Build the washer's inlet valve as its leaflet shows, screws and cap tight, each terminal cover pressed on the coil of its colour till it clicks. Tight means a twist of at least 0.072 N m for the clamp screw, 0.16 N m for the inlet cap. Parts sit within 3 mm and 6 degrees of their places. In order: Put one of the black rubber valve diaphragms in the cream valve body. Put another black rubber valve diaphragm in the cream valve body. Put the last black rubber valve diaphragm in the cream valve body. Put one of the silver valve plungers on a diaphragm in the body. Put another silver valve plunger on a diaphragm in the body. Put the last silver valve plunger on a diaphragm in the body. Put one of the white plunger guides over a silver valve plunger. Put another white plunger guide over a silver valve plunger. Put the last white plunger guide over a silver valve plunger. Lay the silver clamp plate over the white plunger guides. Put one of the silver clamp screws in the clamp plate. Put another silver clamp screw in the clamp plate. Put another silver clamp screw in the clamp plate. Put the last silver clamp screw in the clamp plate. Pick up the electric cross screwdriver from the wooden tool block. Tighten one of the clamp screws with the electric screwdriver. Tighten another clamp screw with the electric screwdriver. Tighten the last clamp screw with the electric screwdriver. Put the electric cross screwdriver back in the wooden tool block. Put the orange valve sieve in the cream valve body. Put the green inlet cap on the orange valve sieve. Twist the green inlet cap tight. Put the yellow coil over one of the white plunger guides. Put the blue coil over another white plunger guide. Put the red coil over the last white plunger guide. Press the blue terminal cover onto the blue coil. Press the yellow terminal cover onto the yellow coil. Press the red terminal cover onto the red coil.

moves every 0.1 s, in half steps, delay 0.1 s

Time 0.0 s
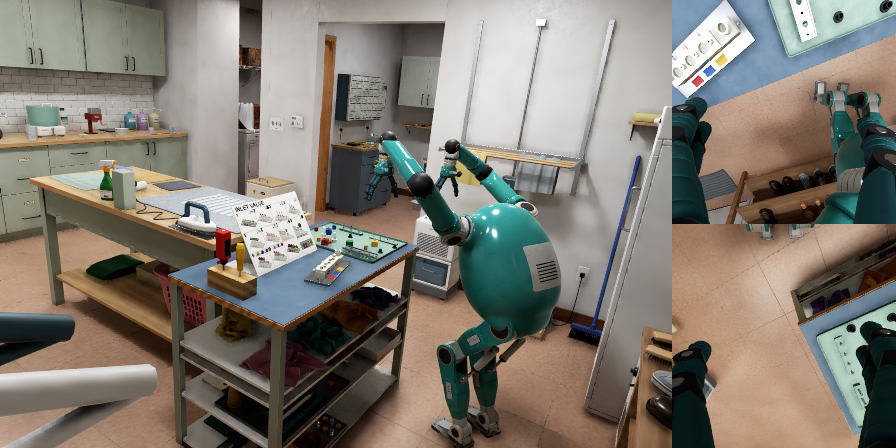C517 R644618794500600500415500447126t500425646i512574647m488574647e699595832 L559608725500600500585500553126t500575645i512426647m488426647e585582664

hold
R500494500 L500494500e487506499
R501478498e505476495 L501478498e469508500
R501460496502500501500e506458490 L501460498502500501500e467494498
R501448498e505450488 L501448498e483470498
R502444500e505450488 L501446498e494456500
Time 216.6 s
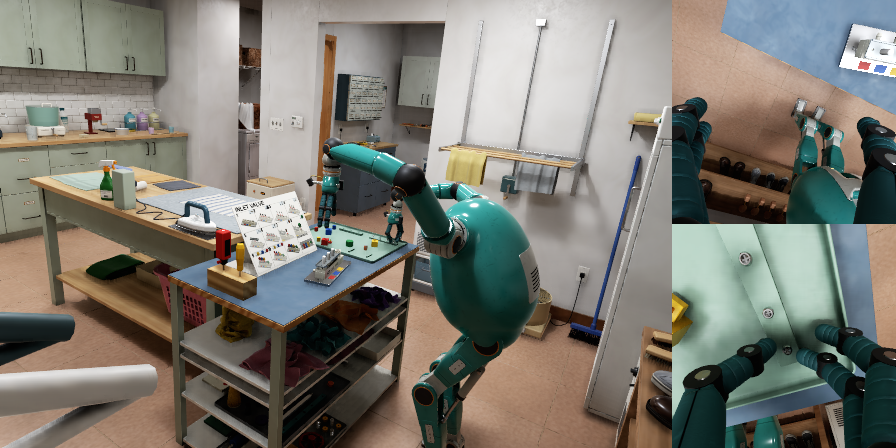C517 R587684806500600500578501563025t500485645i512535646m488519647e661614799 L503607626500600500523500597126t500575645i512426647m488426647e558561576

hold
Rm500492498
R498500499m500489496
Rt500501500m500487495
Rt500502500m500485494
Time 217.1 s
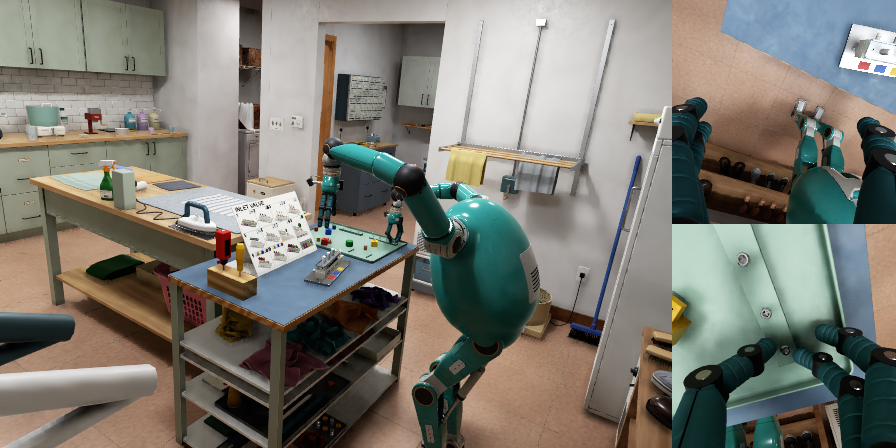C517 R587684806500600500578500563022t500485646i512535646m488514647e661614799 L503607626500600500523500597126t500575645i512426647m488426647e558561576

Rt500502500m500494497
Rm500504502
Rm500512504
Rt500502499m500517505
Rt500501499m500509503
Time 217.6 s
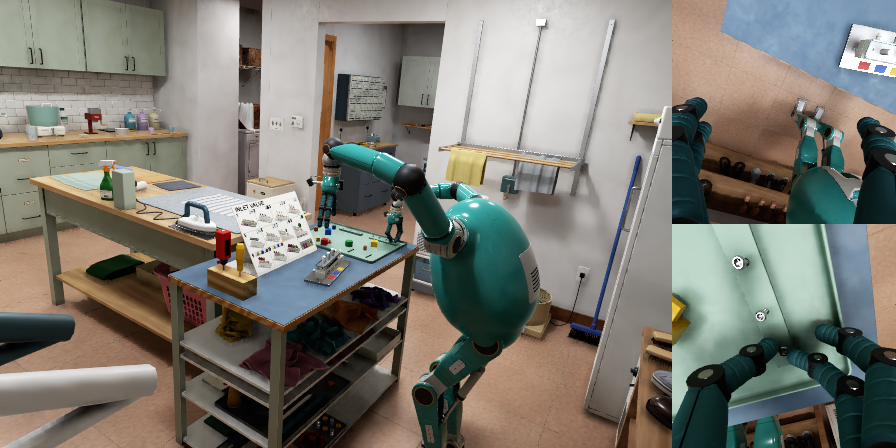C517 R587684806499600500578501563020t500487646i512535646m488513647e661614799 L503607626500600500523500597126t500575645i512426647m488426647e558561576

Rt500500499m500499500
Rt500499500m500494498
hold
Rt500499501m500497499
hold
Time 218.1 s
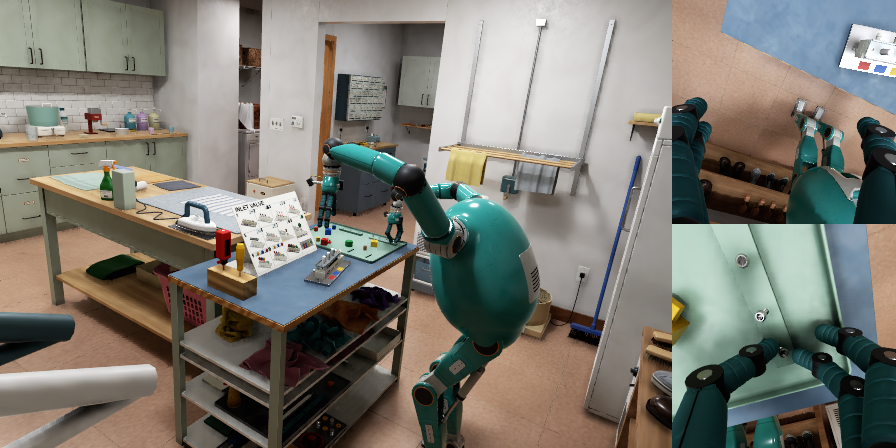C517 R587684806500600500578501563020t500487645i512535646m488514647e661614799 L503607626500600500523500597126t500575645i512426647m488426647e558561576

hold
Rt500499501
Rt500498501
hold
Rt500497500
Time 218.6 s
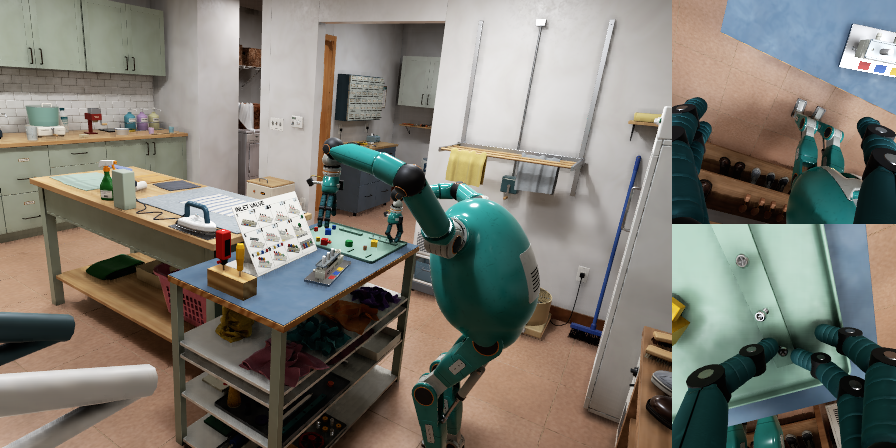C517 R587684806499600500578501563020t500486646i512535646m488513647e661614799 L503607626500600500523500597126t500575645i512426647m488426647e558561576

Rt500497500
hold
Rt500499500
Rt500501500
Rt500502500
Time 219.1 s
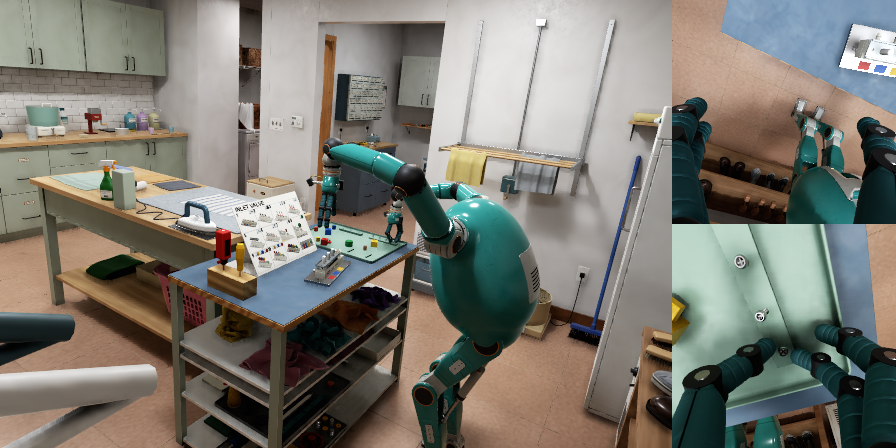C517 R587684806499600500578501563022t500484646i512535646m488513647e661614799 L503607626500600500523500597126t500575645i512426647m488426647e558561576

R500500500t500504499
R500498500t500504499
R498496499t500502500
R497496501t500499500
R497500501t500498501
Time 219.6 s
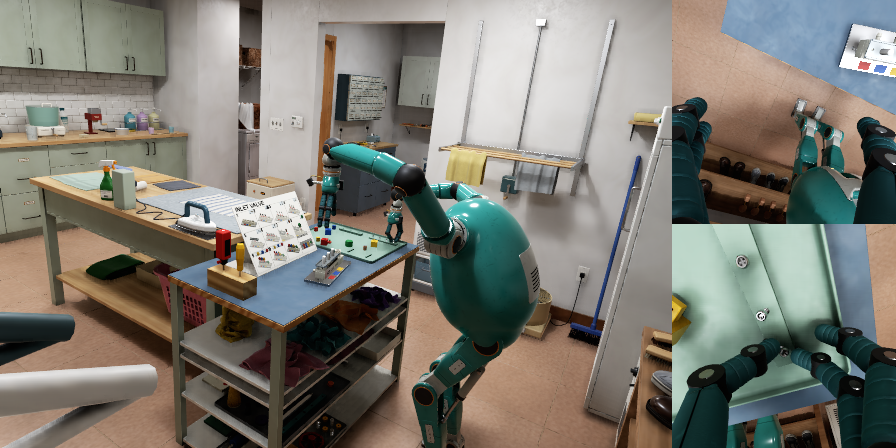C517 R587683806500600500578501563018t500488645i512535646m488513647e661613799 L503607626500600500523500597126t500575645i512426647m488426647e558561576

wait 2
R500500500
hold
R499500497
hold
R499500497
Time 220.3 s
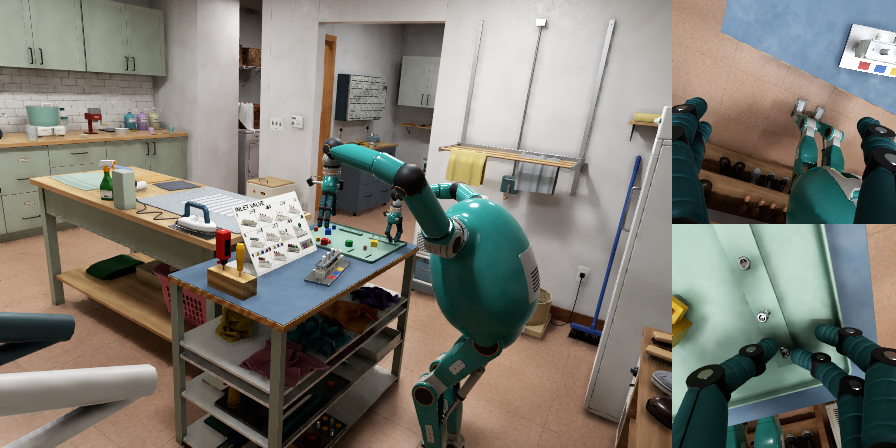C517 R587684806500600500578501563020t500486646i512535646m488513647e661614799 L503607626500600500523500597126t500575645i512426647m488426647e558561576

hold
hold
Rt500505500m500496500
hold
Rm500497500
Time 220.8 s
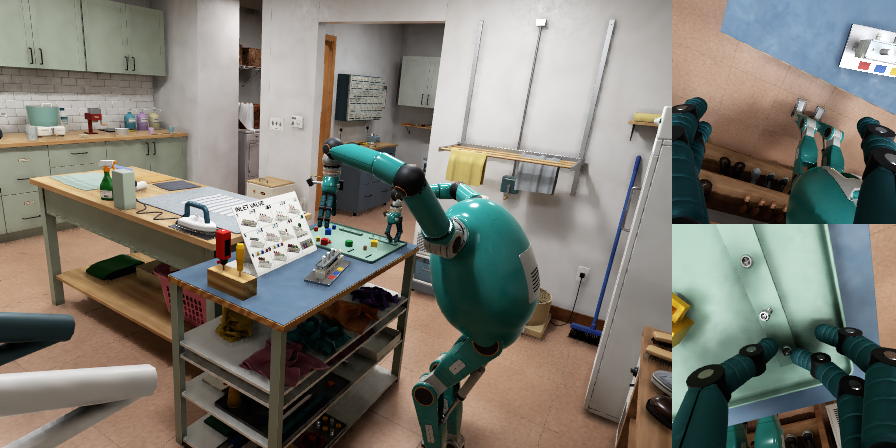C517 R587684805500600500578501563019t500487646i512535646m488512647e661614799 L503607626500600500523500597126t500575645i512426647m488426647e558561576

hold
Rt500503499m500497499
Rt500503498m500496498
Rm500495497
Rt500503498m500494497
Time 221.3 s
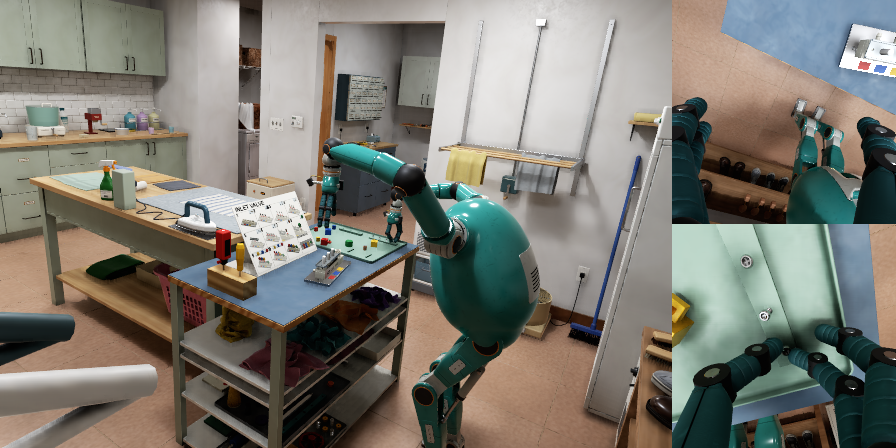C517 R587684805500600500578501563014t500491646i512535646m488511647e661614799 L503607626500600500523500597126t500575645i512426647m488426647e558561576

hold
hold
R500490500
R500478500
R500464500
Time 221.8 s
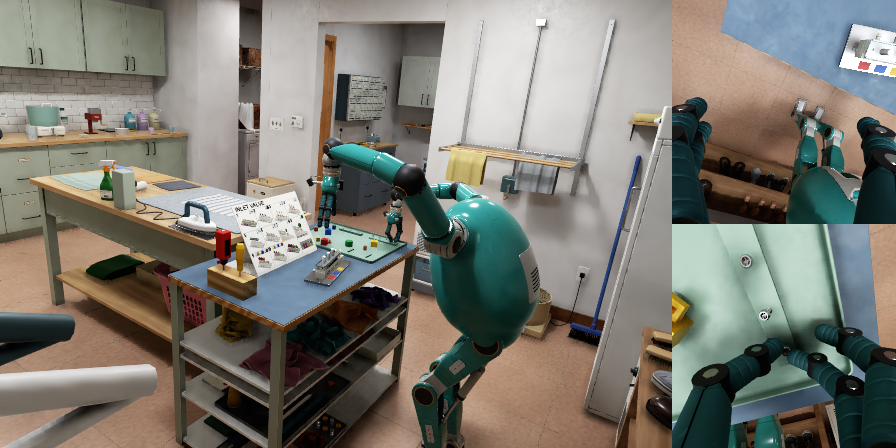C517 R587683805500600500578500563014t500491645i512535646m488510646e661613799 L503607626500600500523500597126t500575645i512426647m488426647e558561576

R501458498
R500470500
hold
hold
hold
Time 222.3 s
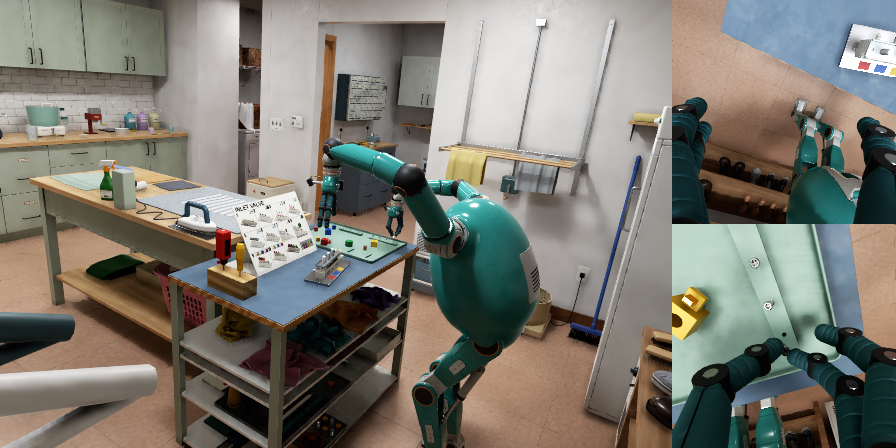C517 R587676805500600500578500563014t500491645i512535646m488510646e662611799 L503607626500600500523500597126t500575645i512426647m488426647e558561576

R490476487500492500500
R476456470502480501500
R453458443502464501500
R436474420503452499500e434500496
R426482409504442500500e425502492
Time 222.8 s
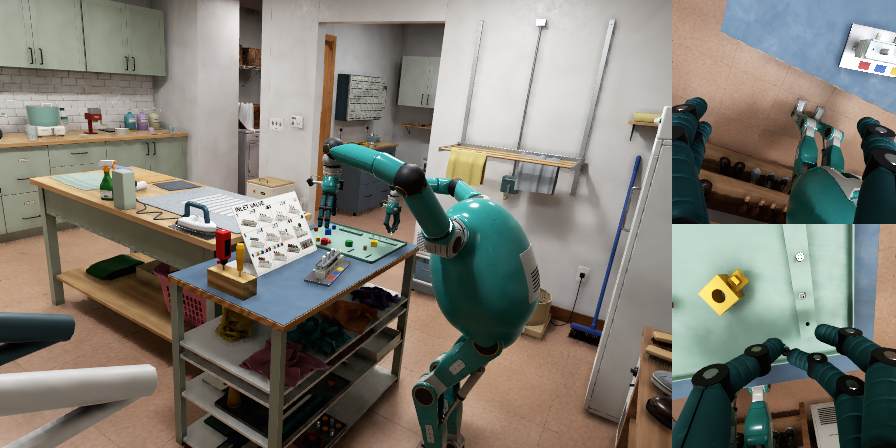C517 R580668797499600501564500577014t500491645i512535646m488510646e657610799 L503607626500600500523500597126t500575645i512426647m488426647e558561576

R423484406504436502500e417504486
R422484403503430503500e415506481
R424486404503428503500e413504475
R423484406505426504500
R423484406502426505500
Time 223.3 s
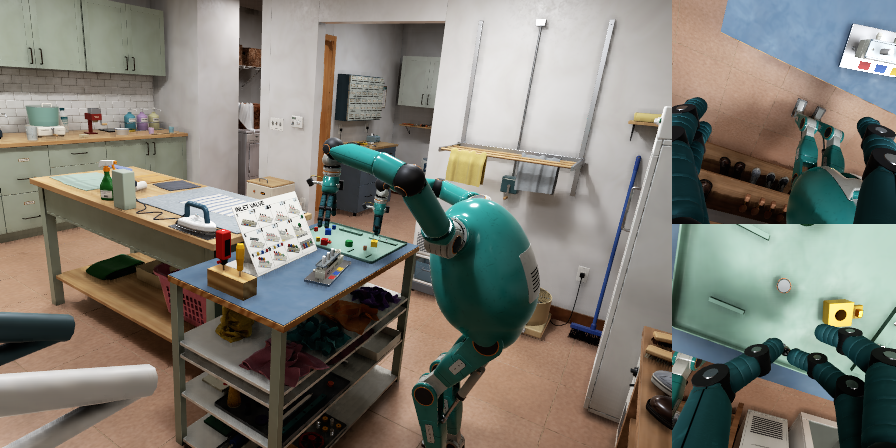C517 R559664771496600503507497600014t500491645i512535646m488510646e635610795 L503607626500600500523500597126t500575645i512426647m488426647e558561576

R424484404502426505500
R424484404502428505500
R423484406500430504500
R422484408500434504500e422490438
R427486412499440506500e431488438
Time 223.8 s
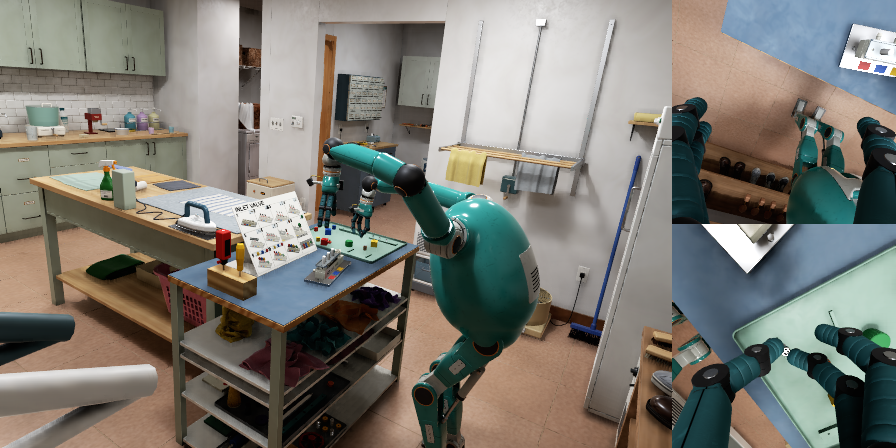C517 R539660745491600500443495582014t500491645i512535646m488510646e612611782 L503607626500600500523500597126t500575645i512426647m488426647e558561576

R435486418499448506500
R443488430498458504500
R451488442498466504500
R471494466499480502500
hold
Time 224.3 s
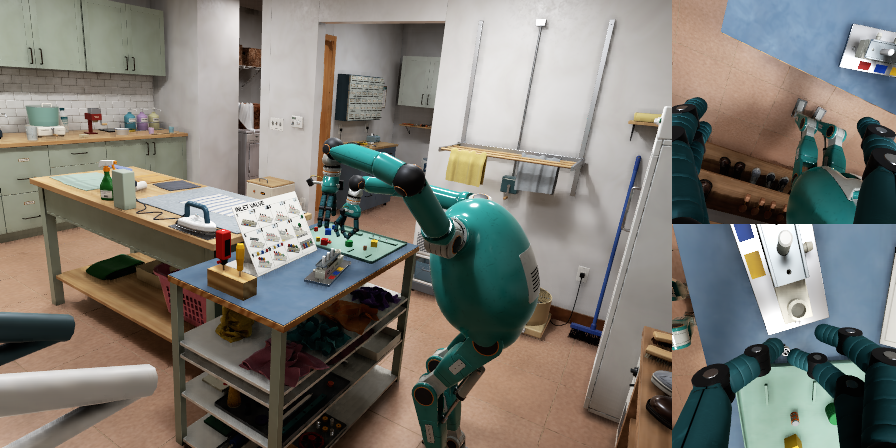C517 R523656725488599495415493553014t500491645i512535646m488510646e596609765 L503607626500600500523500597126t500575645i512426647m488426647e558561576

R500500500
hold
hold
B500504505
B501511513
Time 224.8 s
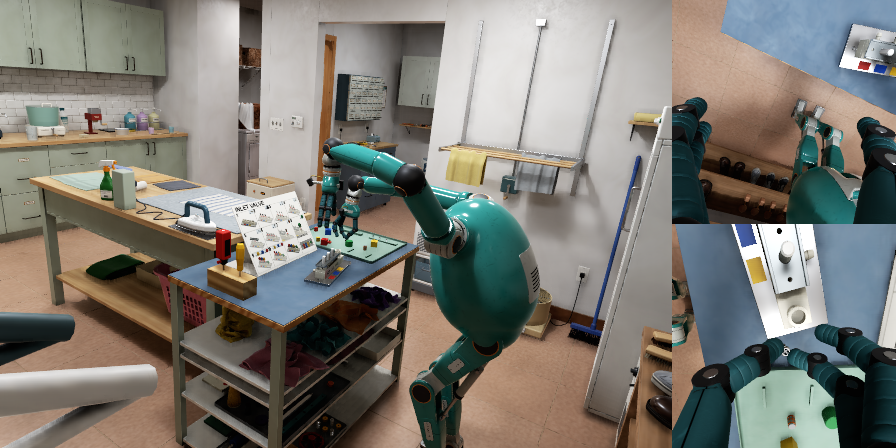C517 R523656725488599495415493552014t500491645i512535646m488510646e595609764 L503607626500600500523500597126t500575645i512426647m488426647e558561576

B501519522
B502526529
B502531534
B502532536
B501531535
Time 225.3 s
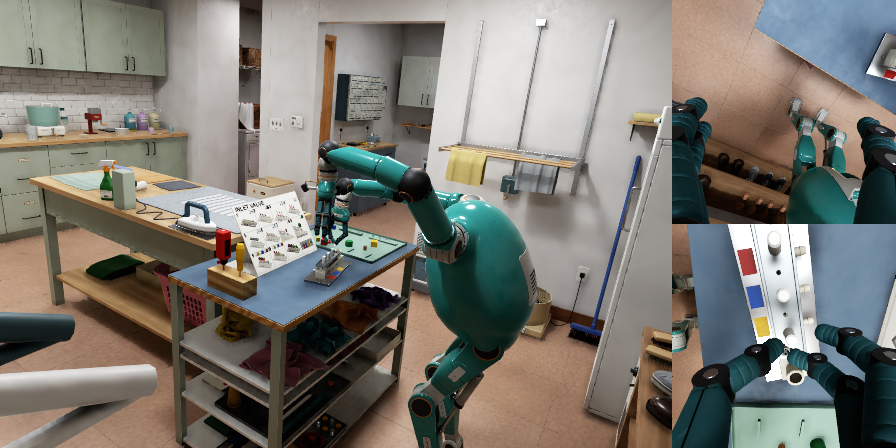C517 R510656703489599494410493543014t500491645i512535646m488510646e580609751 L500607602500600500513500599126t500575645i512426647m488426647e559561561

B501528532
B501524527
B501517520
B501509511
hold
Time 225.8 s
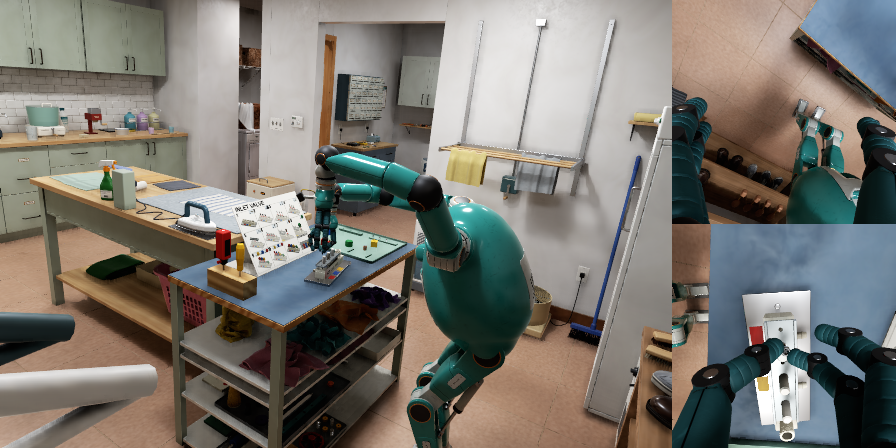C517 R499656679490599493406493534014t500491645i512535646m488510646e562609731 L499607577500600500503500600126t500575645i512426647m488426647e563561540

hold
hold
hold
hold
hold
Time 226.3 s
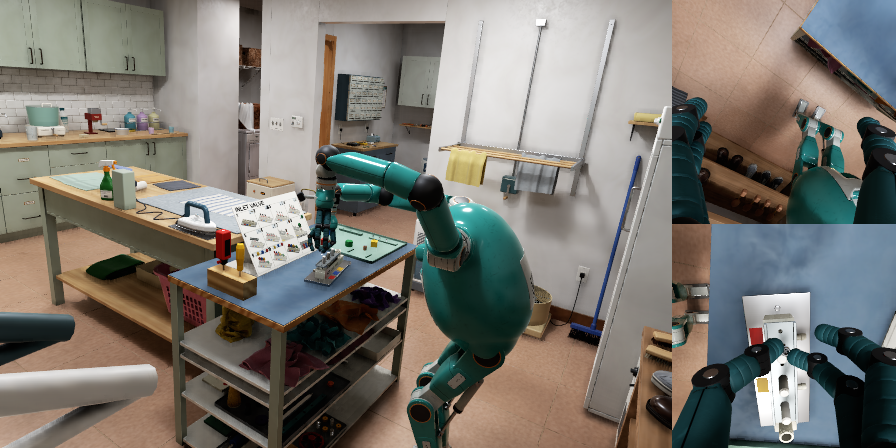C517 R499656678490599493406493534014t500491645i512535646m488510646e561609731 L499607577500600500503500600126t500575645i512426647m488426647e563561540

hold
R503520499
R504540498
R504546498
R503534499
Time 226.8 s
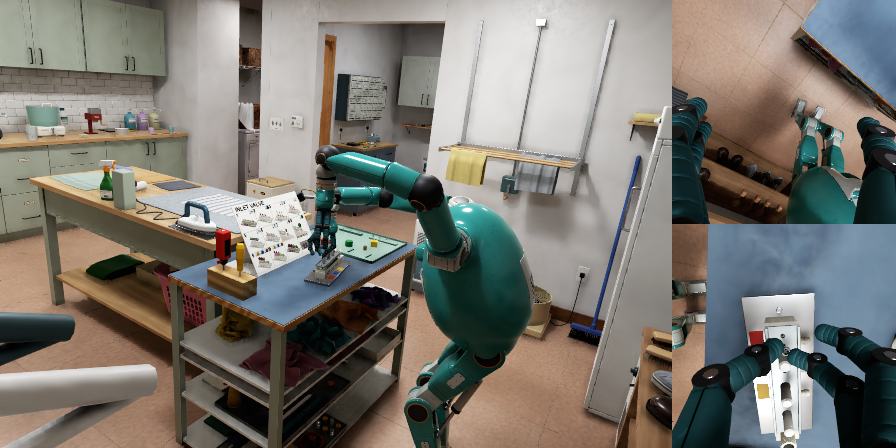C517 R499662678490599492406493534014t500491645i512535646m488510646e561611731 L499607577500600500503500600126t500575645i512426647m488426647e563561539

R502520501
hold
hold
R498506499
R497514501
R499516502
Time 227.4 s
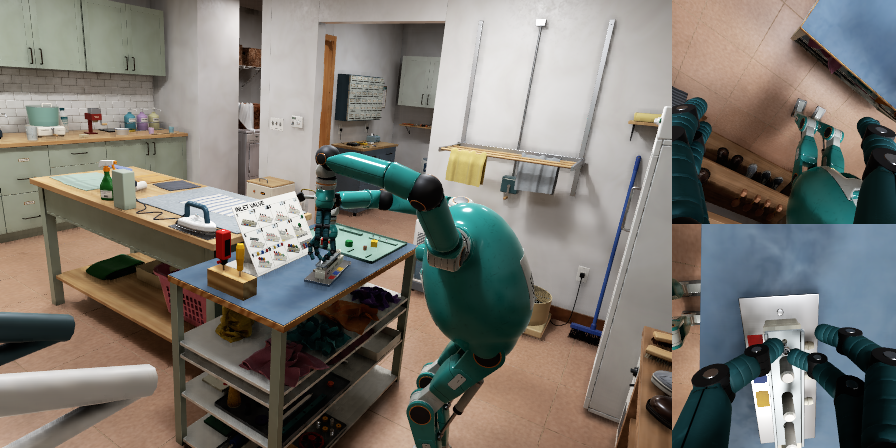C517 R499666678490599492406493534014t500491645i512535646m488510646e562614731 L499607577500600500503500600126t500575645i512426647m488426647e563561539

R500514500
R500508500
hold
hold
R500504500
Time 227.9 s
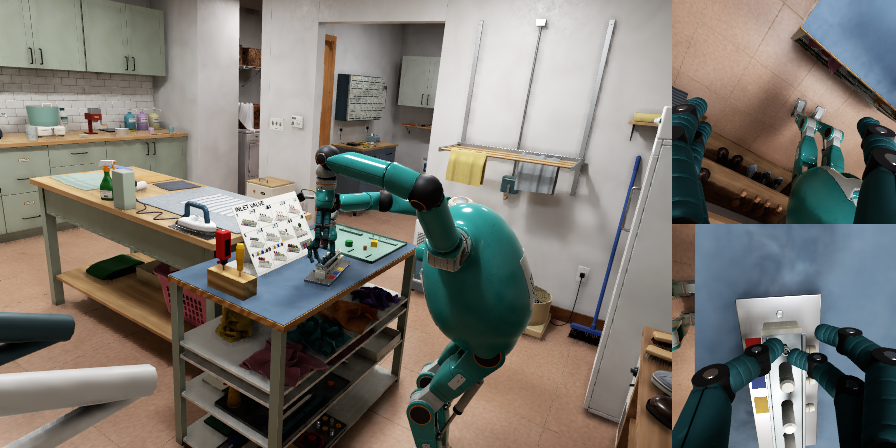C517 R499668678490599492406493534014t500491645i512535646m488510646e562616731 L499607577500600500503500600126t500575645i512426647m488426647e563561539

R501508498
hold
hold
hold
R500498500
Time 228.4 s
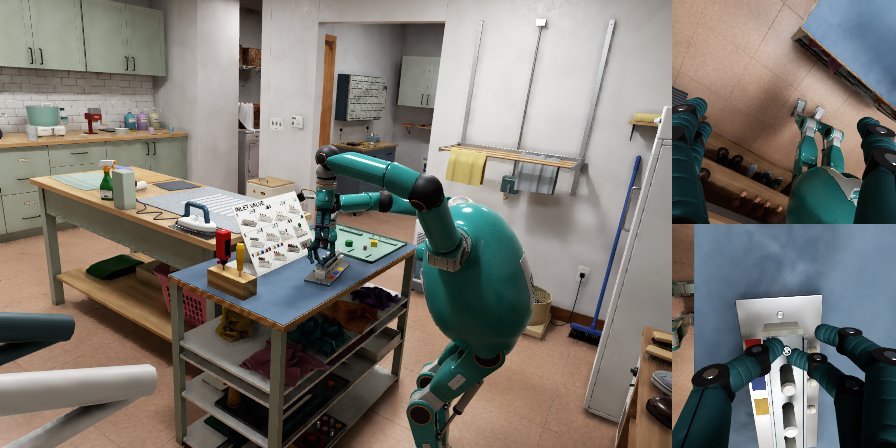C517 R499669678489599492406493534014t500491645i512535646m488510646e562617731 L499607577500600500503500600126t500575645i512426647m488426647e563561539

R500496500
R500494500t500498501m500503502
hold
hold
Rt500499501
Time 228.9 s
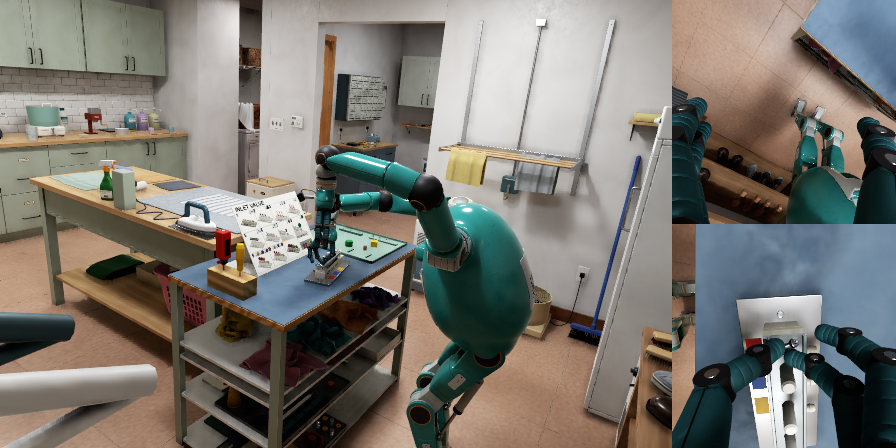C517 R499669678490599492406493534012t500492645i512535646m488508646e562616731 L499607577500600500503500600126t500575645i512426647m488426647e563561539

hold
R500490500500494500500
R500474500500484500500
R499474502501456498500
R499486502502420497500
R497494501505398496500
